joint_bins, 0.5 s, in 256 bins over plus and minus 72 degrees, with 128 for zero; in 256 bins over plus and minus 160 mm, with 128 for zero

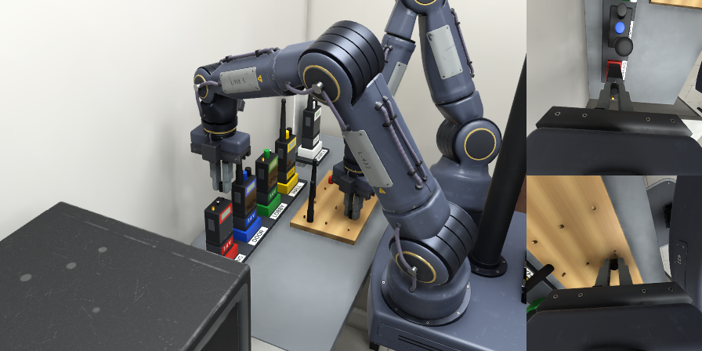R joints -28 32 -6 138 -40 24 -9, 279 -110 31, 0 0 -100, -94 34 0, 13. L joints -13 29 1 88 -22 69 114, 489 151 198, 0 0 -100, -100 0 0, 13. Torso joints 540. Base. Camera 17 915 763, 38 -77 -52, -89 -45 1

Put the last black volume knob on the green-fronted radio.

136 112 142 118 144 153 107 0 128 128 128 128 128 128 128 0 128 128 128 128
